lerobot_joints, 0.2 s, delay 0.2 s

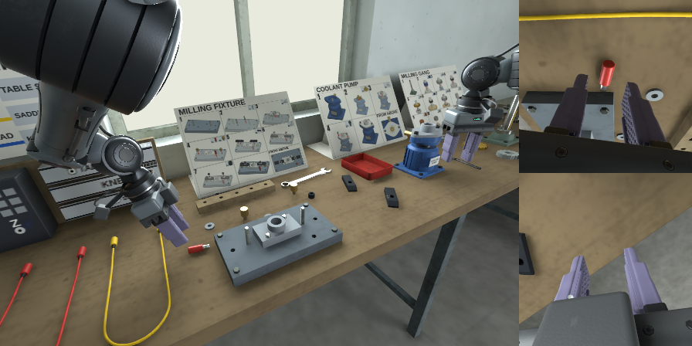R joints -36 -7 17 118 -27 -80 38, 202 -289 120, 0 1 -100, -48 -88 -1, 40. L joints 6 36 2 56 -79 -35 -46, 335 436 66, -7 -32 -94, 97 -22 0, 38. Torso joints 683. Base. Camera -128 426 414, 82 -34 -46, -42 -91 -7
{"right_j1.pos": -36.2, "right_j2.pos": -7.4, "right_j3.pos": 17.0, "right_j4.pos": 117.8, "right_j5.pos": -27.2, "right_j6.pos": -80.0, "right_j7.pos": 37.7, "right_grip.pos": 42, "left_j1.pos": 5.8, "left_j2.pos": 35.9, "left_j3.pos": 1.7, "left_j4.pos": 55.8, "left_j5.pos": -78.5, "left_j6.pos": -35.1, "left_j7.pos": -45.8, "left_grip.pos": 40, "t1.pos": 682.7, "forward.pos": 0.0, "left.pos": 0.0, "turn_left.pos": 0.0}

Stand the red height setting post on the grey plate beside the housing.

{"right_j1.pos": -36.2, "right_j2.pos": -7.4, "right_j3.pos": 17.0, "right_j4.pos": 117.8, "right_j5.pos": -27.2, "right_j6.pos": -80.0, "right_j7.pos": 37.7, "right_grip.pos": 42, "left_j1.pos": 7.2, "left_j2.pos": 34.5, "left_j3.pos": -0.6, "left_j4.pos": 51.5, "left_j5.pos": -74.1, "left_j6.pos": -35.0, "left_j7.pos": -49.2, "left_grip.pos": 40, "t1.pos": 682.7, "forward.pos": 0.1, "left.pos": 0.2, "turn_left.pos": 0.0}
